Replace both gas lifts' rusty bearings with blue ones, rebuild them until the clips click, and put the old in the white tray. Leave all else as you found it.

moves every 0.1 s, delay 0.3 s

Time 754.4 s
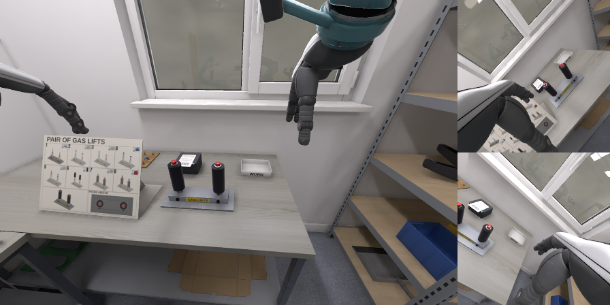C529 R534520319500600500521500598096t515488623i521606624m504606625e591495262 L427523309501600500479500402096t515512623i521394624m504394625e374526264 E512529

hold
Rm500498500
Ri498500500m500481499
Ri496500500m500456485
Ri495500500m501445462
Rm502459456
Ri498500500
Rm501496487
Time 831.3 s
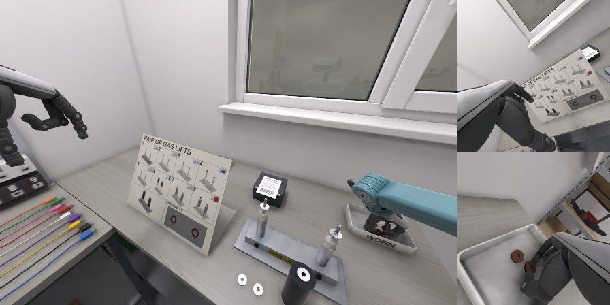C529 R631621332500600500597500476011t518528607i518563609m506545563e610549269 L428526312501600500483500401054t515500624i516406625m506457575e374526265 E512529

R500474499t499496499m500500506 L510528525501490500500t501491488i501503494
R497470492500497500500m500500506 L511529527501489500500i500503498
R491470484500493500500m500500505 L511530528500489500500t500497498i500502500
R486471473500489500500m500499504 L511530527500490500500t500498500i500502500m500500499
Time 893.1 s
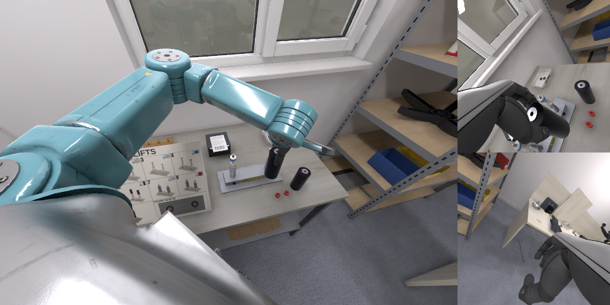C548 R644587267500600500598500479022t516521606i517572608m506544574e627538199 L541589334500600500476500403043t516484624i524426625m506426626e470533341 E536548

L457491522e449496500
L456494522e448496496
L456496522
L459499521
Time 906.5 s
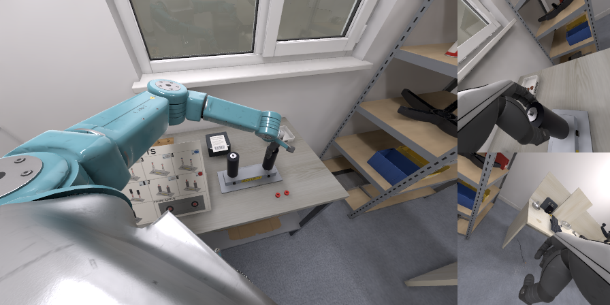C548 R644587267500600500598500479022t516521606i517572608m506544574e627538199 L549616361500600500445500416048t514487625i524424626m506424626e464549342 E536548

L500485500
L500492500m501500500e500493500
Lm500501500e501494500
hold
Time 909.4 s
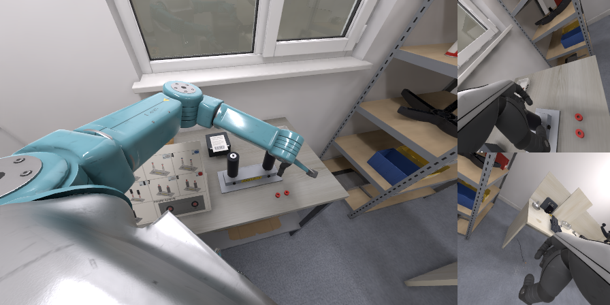C548 R644588267500600500598500479022t516521606i517572608m506544574e627538199 L555617338500600500447500415030t516484608i516422610m506456574e474551339 E536548

L502553491500499499500t500499500i500502500e510530483
L501544493t500499500i500502500e508525484
L501534496t501495499i501506499m500500497e506519487
L501519499t500501500i500501500m500501500
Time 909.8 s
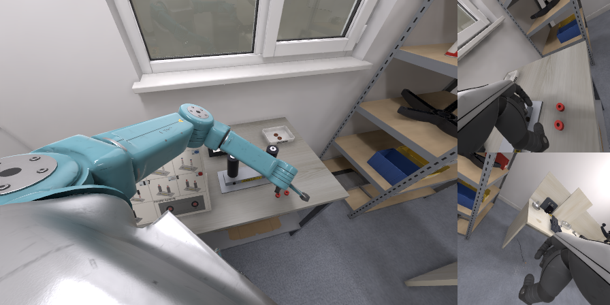C548 R644588267500600500598500479022t516521606i517572608m506544574e627538199 L556640333500600500449500414024t516480606i516427607m506456574e479564334 E536548

L500506500t501497499i501503499m500500499
Lt500501501i499497501m500500502
hold
Lm500500501
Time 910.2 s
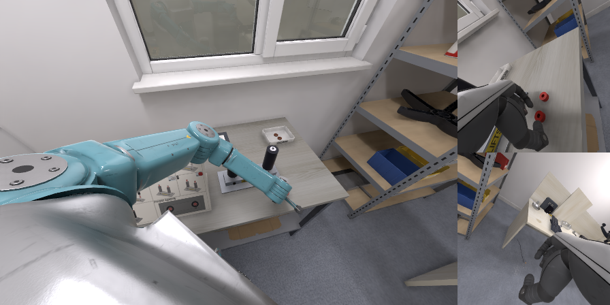C548 R645588267500600500598500479022t516521606i517572608m506544574e627539199 L557655331500600500449500414019t516477606i517431607m506456573e482572328 E536548

L500502500t501495500i501505500
L500506501i501505500
L500508500i501505500
L500506500i500505500
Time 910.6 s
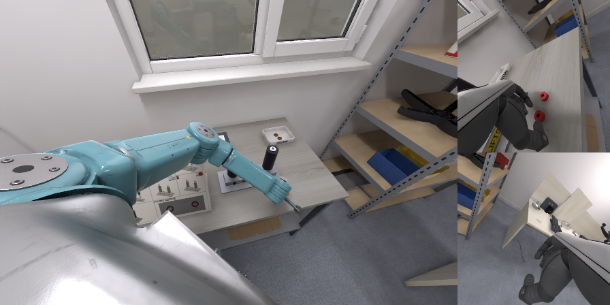C548 R645588267500600500598500479022t516521606i517572608m506544574e627539199 L557655331500600500449500414021t516478607i517428608m506456574e482572328 E536548

L500503500t500499500i500505500
Lt500499500i500505500
Lt500497500i501505500
L500500500t500496500i501505500
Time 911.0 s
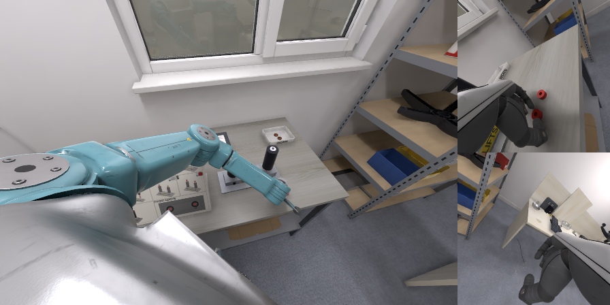C548 R645588267500600500598500479022t516521606i517572608m506544574e627539199 L557657331500600500449500414012t517473607i518434608m506457574e482574327 E536548

Lt500496500i500505500
Lt500499499i500502499
Lt501498498i501503497m500500497
Li501503497
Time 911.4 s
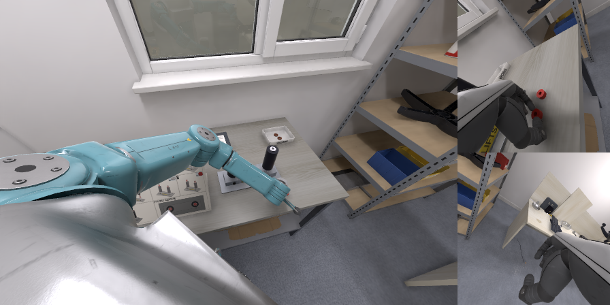C548 R645588267500600500598500479022t516521606i517572608m506544574e627539199 L557657332500600500449500414008t517471607i518439608m506457574e482574327 E536548

Lt501496498i501505498m500500497
Lt500496498m500500497
L500500500t500495498m500500497
L500499500i501507497m500500497
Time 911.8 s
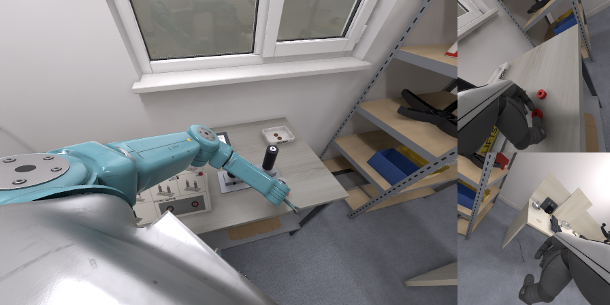C548 R645588267500600500598500479022t516521606i517572608m506544574e627539199 L557657332500600500449500414007t518470606i518440608m506457572e482574327 E536548

L500496500
L500491500t501494497i501508497m500500497
L500487501
L500484501t500493496i501509496m500500497
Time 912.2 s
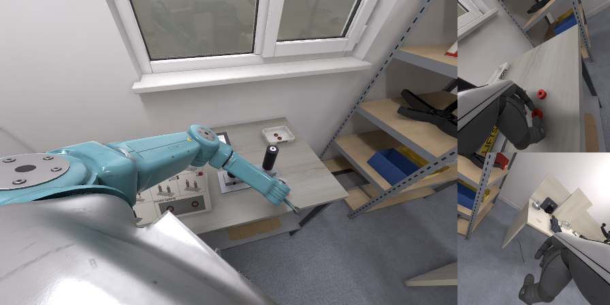C548 R645588267500600500598500479022t516521606i517572608m506544574e627539199 L557657331500600500449500414006t517469607i518439608m506457568e482574327 E536548

L500476501499499500500e499486509
L500465501500498501500e498480512
L499456504500496501500t500495497i501506496m500499498e496476513
L497450509500493500500t500496498i501506497e495474512
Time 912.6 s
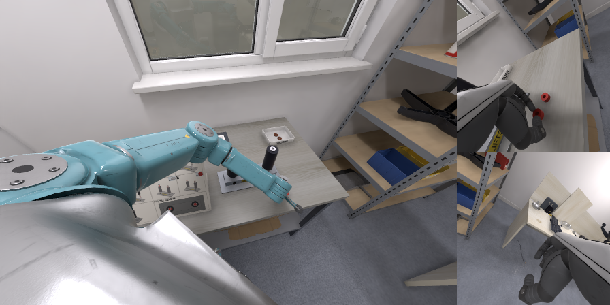C548 R645588267500600500598500479022t516521606i517572608m506544574e627539199 L557652332500600500449500414006t518469607i518440609m506456565e481572329 E536548

L496448514500489500500t500496497i501507496m500499499e496474511
L494449519500484500500t500495497e498476509
L494451521499482501500t500494497i502508496e499477507
L493452523500481501500t500493496i502509495e501477505
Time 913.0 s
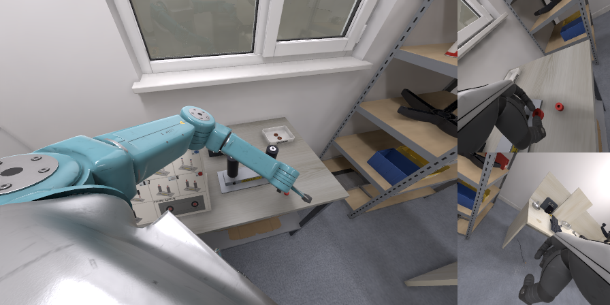C548 R644588267500600500598500479022t516521606i517572608m506544574e627538199 L556635333500600500454500411006t518469607i518440609m506456563e479562334 E536548

L493455524500481500500e502478504
L492459526500481500500t500494497i501508496
L491468530500481500500t500494496
L490479535500481501500
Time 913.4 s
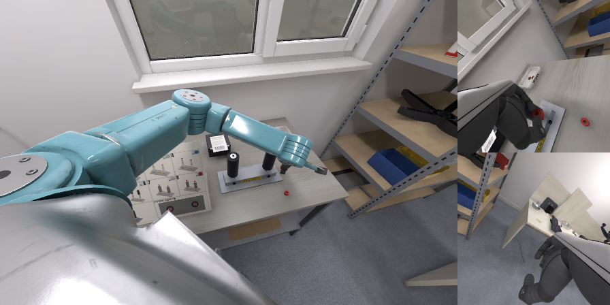C548 R645588267500600500598500479022t516521606i517572608m506544574e627539199 L554614342500600500477500403006t518469607i518440609m506455563e478552338 E536548

L491493533500485501500
L493506524500490500500t500495497
L496512514501494500500t499497498i501506497
L498511506t499498498i501505497m500500501
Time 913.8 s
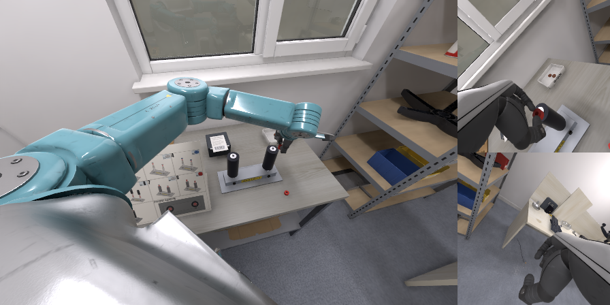C548 R645588267500600500598500479022t516521606i517572608m506544574e627539199 L550600354500600499504499400006t518469607i518440609m506455563e478546339 E536548

L500507501
Lm500500502
hold
hold
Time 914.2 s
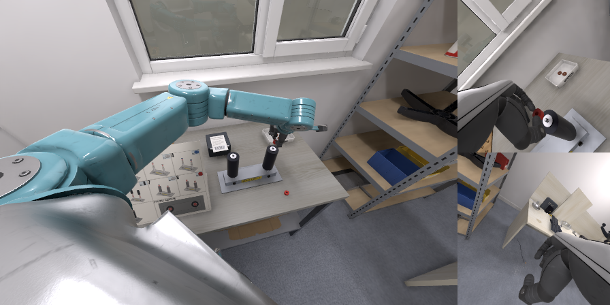C548 R644588267500600500598500479022t516521606i517572608m506544574e627539199 L548604361500600500515500401006t518469607i518440609m506455563e479548338 E536548

L499502499502500497500
L497503498505500495500
L497505499504500496500
L499508500
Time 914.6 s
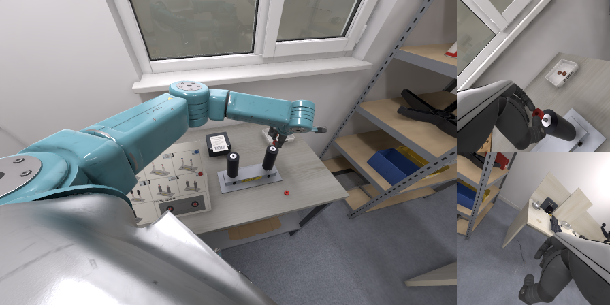C548 R645588267500600500598500479022t516521606i517572608m506544574e627539199 L548604361500600500515500401006t518469607i518440609m506455565e479548338 E536548

L501511500e499501500
L501513499
L500510500
L500508500
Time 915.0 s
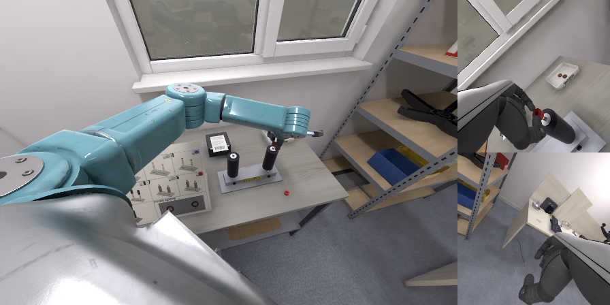C548 R645588267500600500598500479022t516521606i517572608m506544574e627539199 L547606361505600505515504401006t518469607i518440609m506455565e476550339 E536548

hold
L500502500
hold
hold
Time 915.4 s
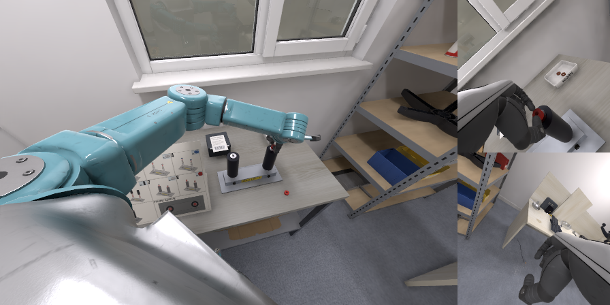C548 R644587267500600500598500479022t516521606i517572608m506544574e627538199 L547611361505600504515504401006t518469607i518440608m506455565e477551338 E536548

L500503500t500496497i502508496
L500505500t500492496i502511494
L500508500t501490495i503513493m500500499
L500511500t501488494i503515492
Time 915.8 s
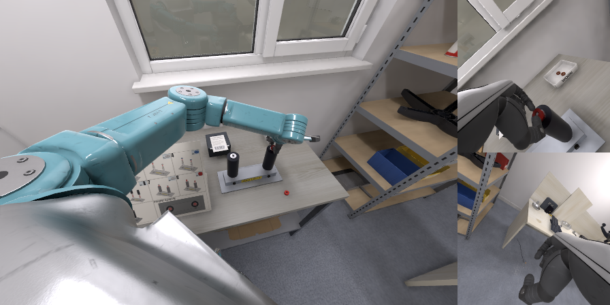C548 R644587267500600500598500479022t516521606i517572608m506544574e627538199 L547611361505600505515504401006t518469607i518439608m506455565e477551338 E536548

L500513500t501486493i503517491m500500498
L501515499t502484492i499518490
Lt503482490i499519488
L499513499t505480489i503522487
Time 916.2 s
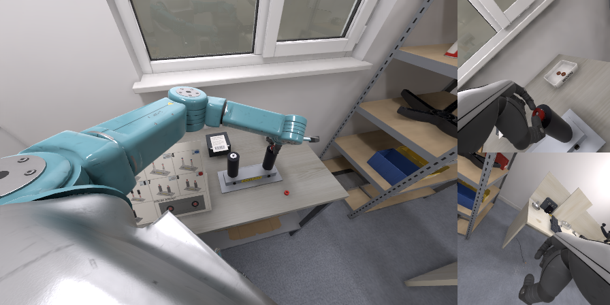C548 R645587267500600500598500479022t516521606i517572608m506544574e627539200 L548612362505600505515504401006t517469606i522439608m506455564e477552339 E536548

L500507500t504480489
L500502500
L499500499i504522486
L499498499
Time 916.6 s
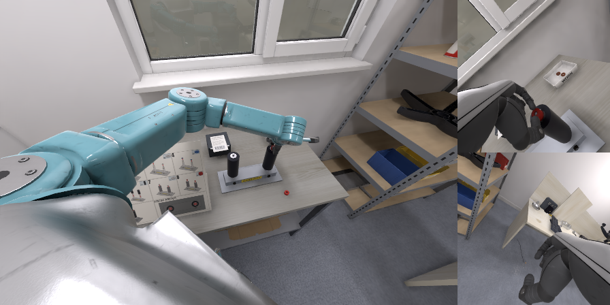C548 R645587267500600500598500479022t516521606i517572608m506544574e627539200 L548612362506600506515505401006t515468606i520439608m506455563e477552339 E536548

L499498499500500500500
hold
hold
L500499499t503484491i503517490
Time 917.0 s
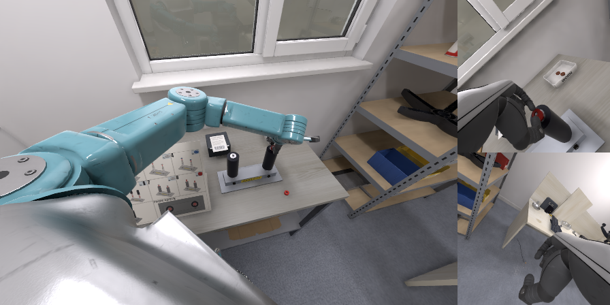C548 R644587267500600500598500479022t516521606i517572608m506544574e627538199 L547611361505600504515504401006t516468607i518439609m506455563e476552338 E536548

Lt501494497i501506497
Lt500501500i500499500
Lt500502500
L500497500t500503500i500498500
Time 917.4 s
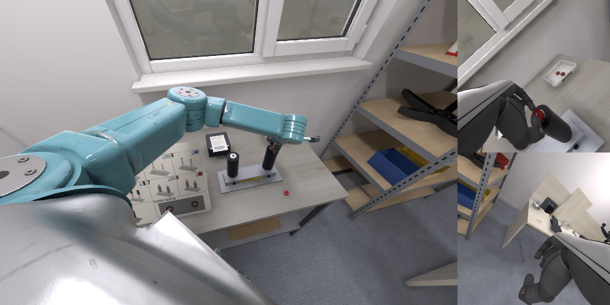C548 R644587267500600500598500479022t516521606i517572608m506544574e627538199 L547611361505600505514504401006t516468607i518439609m506455563e476552338 E536548

L500495500t500503500i500497500
L500490500t499506500i499493499m500501502
L500487499t499510501i498490499m500501506
L505484493500502500500t500507500m500502507
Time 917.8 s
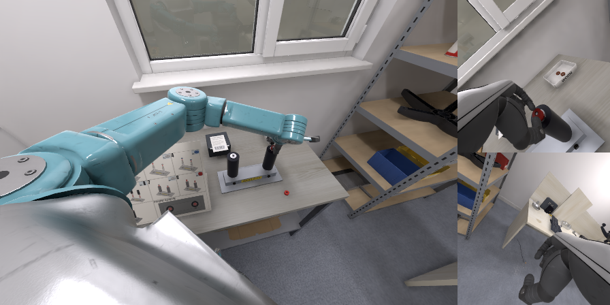C548 R644587267500600500598500479022t516521606i517572608m506544574e627538199 L548611361505600505514504401008t516470607i518438609m506455563e476552338 E536548

L512486485500505501500m500501507e510490498
L520497475499510501500t501500499m500500505
L523513469499513502500m500499504
L522531470499514502500
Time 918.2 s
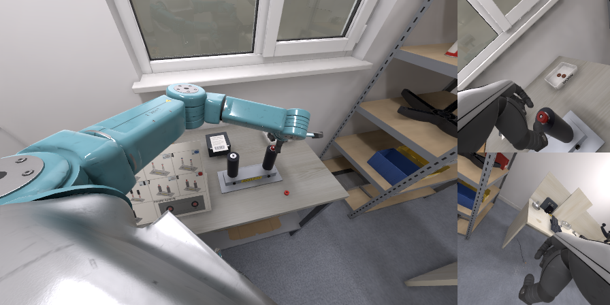C548 R644587267500600500598500479022t516521606i517572608m506544574e627538199 L548606360505600505514504401021t516479607i517429608m506457568e476550339 E536548

L519542476499515502500
L515549480499515501500e511521490
L513550482499514501500
L513550482499514501500
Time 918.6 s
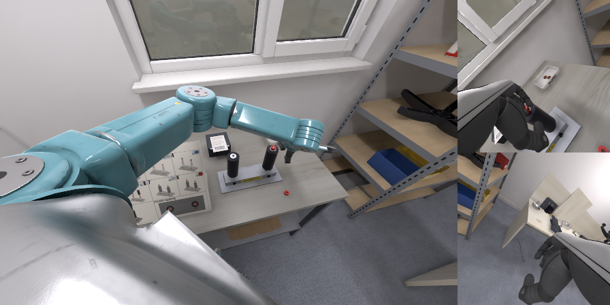C548 R645588267500600500598500479022t516521606i517572608m506544574e627539199 L557610349503600503497503400022t517479607i516427608m506457574e483552336 E536548

L514551482499514501500
L513551483499513501500e511524483
L511548486499512501500e511522483
L507540490500509500500e508519484
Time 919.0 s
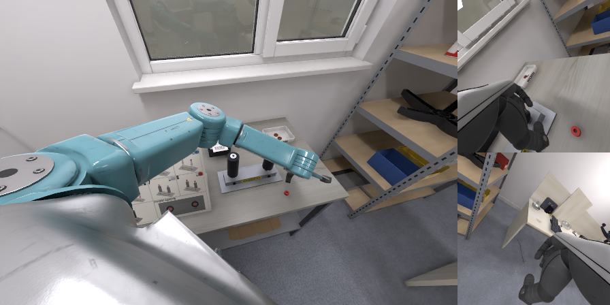C548 R644588267500600500598500479022t516521606i517572608m506544574e627539199 L563631340501600501476501403022t517479607i516427608m506456574e488561331 E536548

L504530494500505500500e505515487
L502516497e503508493
Le501503498
hold
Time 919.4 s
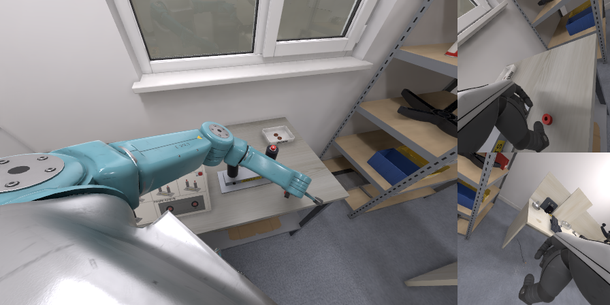C548 R644588267500600500598500479022t516521606i517572608m506544574e627538199 L567650334499600500460500408022t517479607i516427608m506456574e492570324 E536548

hold
hold
L500504502t501495500i501506500
L499508503
L499508501t500496500i501506500
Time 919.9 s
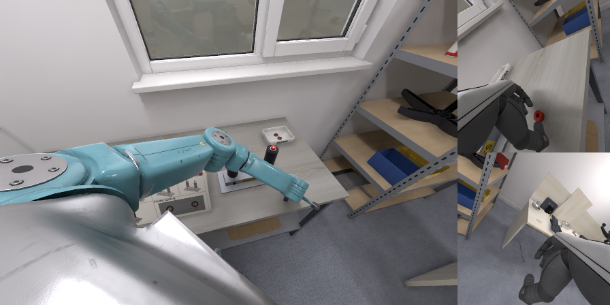C548 R644587267500600500598500479022t516521606i517572608m506544574e627538199 L568654334500600500459500409022t517479607i516427608m506456574e493572322 E536548

L500505500t500498500i501506500
L500503500i501506500
Lt500498500i500506500
Lt500497500i500506500
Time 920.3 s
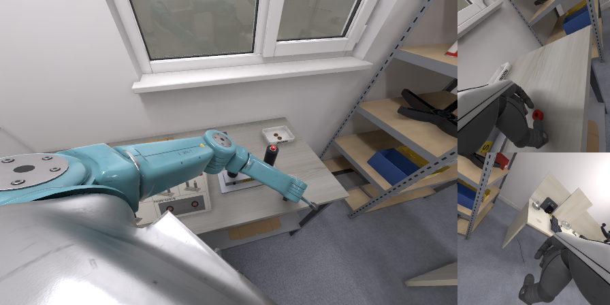C548 R644587267500600500598500479022t516521606i517572608m506544574e627538199 L567657334500600500459500409015t517475607i517433608m506456574e493574321 E536548

Lt500496500i500506500
Lt500498500i500501499
Lt501498499i501503498
Lt501495497i501505496m500500497
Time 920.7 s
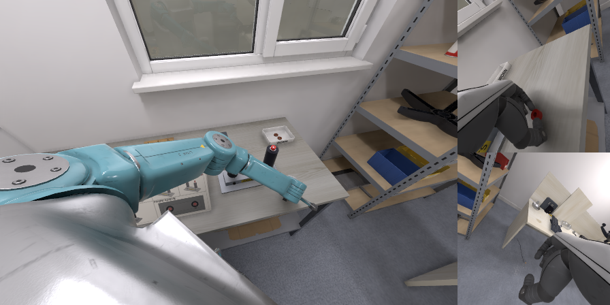C548 R644587267500600500598500479022t516521606i517572608m506544574e627538199 L567657334500600500459500409009t517472607i518440609m506456574e493574320 E536548

Lt500494497i501508496
Lm500500497
Lm500500497
L500499500m500500497
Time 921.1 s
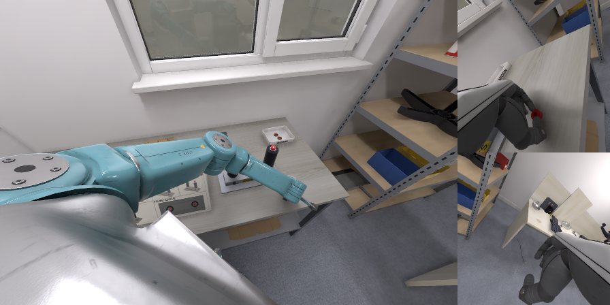C548 R644587267500600500598500479022t516521606i517572608m506544574e627538199 L567657334500600500459500409007t518470607i518440608m506456573e493574320 E536548

L500497500m500500497
L500493500
L500489500m500500497
L500485500
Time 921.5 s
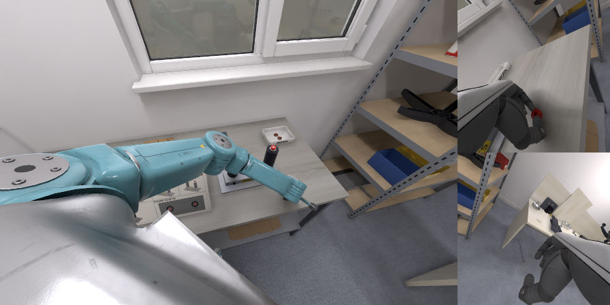C548 R644587267500600500598500479022t516521606i517572608m506544574e627538199 L567657334500600500459500409006t518469607i518440609m506456569e493574321 E536548

L499481500
L491474499m500499497e489484516
L480468497500499500500e480480522
L467465495500498500500e471480525
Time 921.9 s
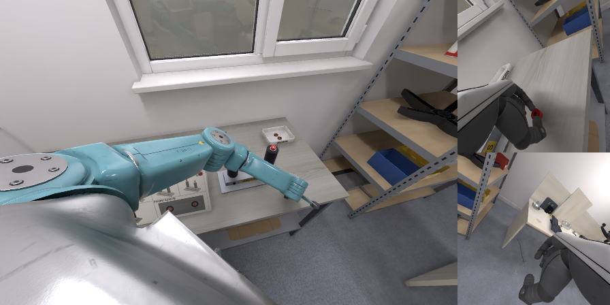C548 R644587267500600500598500479022t516521606i517572608m506544574e627538199 L567653334500600500459500409006t518469607i518440609m506456566e492572323 E536548

L459466493500498500500e465482524
L455468493500497500500e463482522
L453469493499497500500
L453468498499497501500
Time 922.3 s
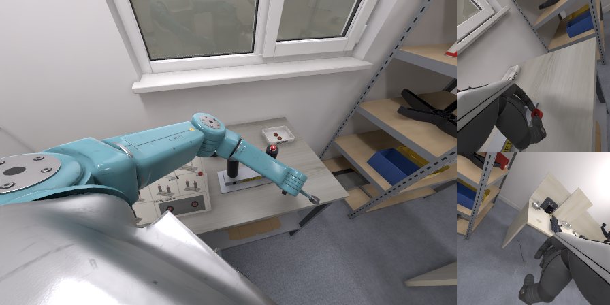C548 R644588267500600500598500479022t516521606i517572608m506544574e627538199 L560641333500600500460500408007t518469607i518440609m506455563e484565331 E536548

L454467503500497501500
L456468510500497501500e457478511
L458468517500497501500e455476508
L460469524499497501500e452475504
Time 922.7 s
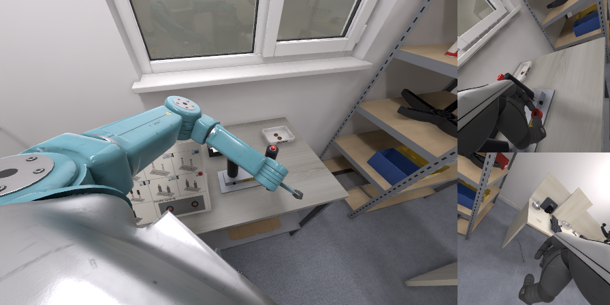C548 R644588267500600500598500479022t516521606i517572608m506544574e627538199 L541627331501600500464500407007t518469607i518440609m506455563e468558339 E536548

L462469528499497501500e451476500
L463470531500497500500e451477496
L465474530500497500500
L472484525
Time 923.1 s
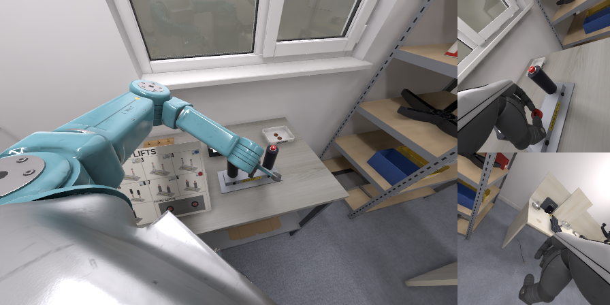C548 R644588267500600500598500479022t516521606i517572608m506544574e627539199 L523614337500600500467500405007t518469607i518440609m506455563e449549342 E536548

L480494518500499501500
L489501510
L496504504
L500505500500499500500
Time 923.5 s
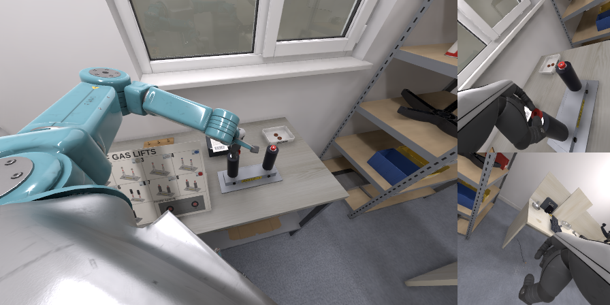C548 R645588267500600500598500479022t516521606i517572608m506544574e627538199 L509603349501600500471500404007t518469607i518440609m506455563e431541340 E536548

hold
hold
hold
L500503500
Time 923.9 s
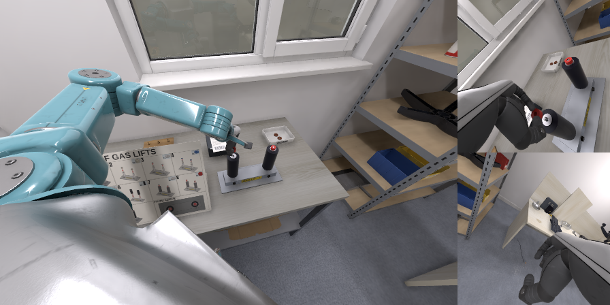C548 R644588267500600500598500479022t516521606i517572608m506544574e627538199 L506604352500600500472500404007t518469607i518440609m506455563e428542339 E536548

L501506500
L501508500
L500509500
L499510500
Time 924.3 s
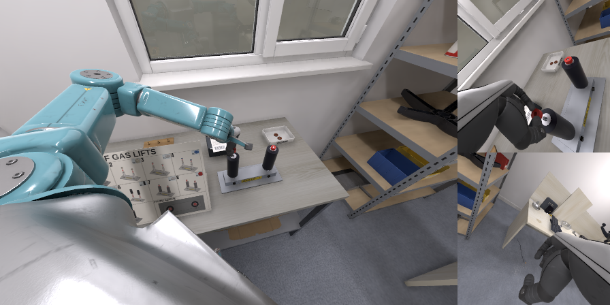C548 R644588267500600500598500479022t516521606i517572608m506544574e627538199 L506605352500600500472500404007t518469607i518440609m506455563e428542339 E536548

L500511500
L500510500
L500508500
hold
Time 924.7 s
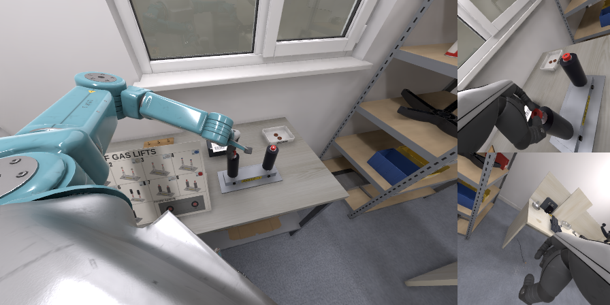C548 R644588267500600500598500479022t516521606i517572608m506544574e627538199 L507609352500600500472500404007t518469607i518440609m506455563e429543339 E536548

hold
hold
L500503500t499490494i503514492m500500501
L500505500t500484490i504519487
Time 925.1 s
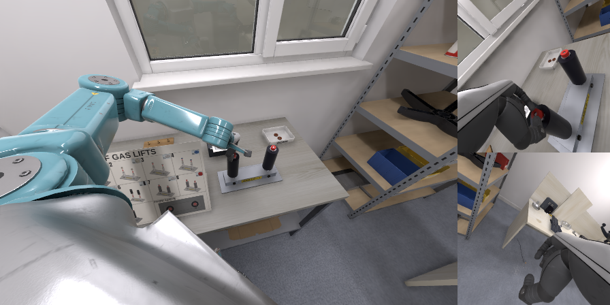C548 R644588267500600500598500479022t516521606i517572608m506544574e627538199 L507612352500600500472500404007t518469607i518440609m506455563e429545339 E536548

L500508499t501482489i505521485
L500511499
L500514499i504521486m500500499
L500515500t503482489
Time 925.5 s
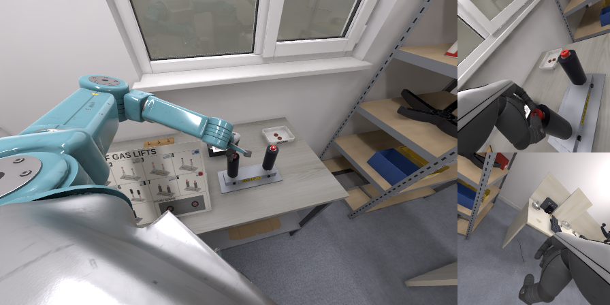C548 R645588267500600500598500479022t516521606i517572608m506544574e627539199 L507612352500600500472500404007t517469607i519440609m506455564e429545339 E536548

hold
L500513500
L500508500
L500502500
